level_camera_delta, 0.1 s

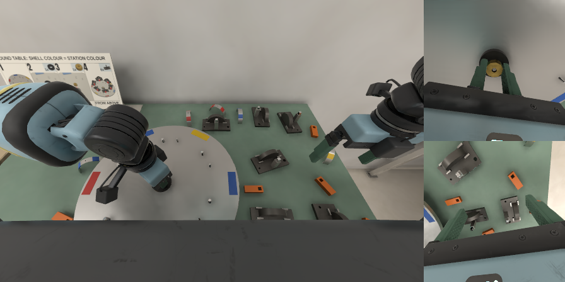R 310 299 167, 0 100 0, 100 0 -4, 110. L -149 387 145, 0 100 0, -79 0 61, 27. Base. Head 0 54. Camera 1304, 0 81 59, 100 0 0

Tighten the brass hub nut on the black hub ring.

R500500500500500500500 L502500501500553501473 B500500500
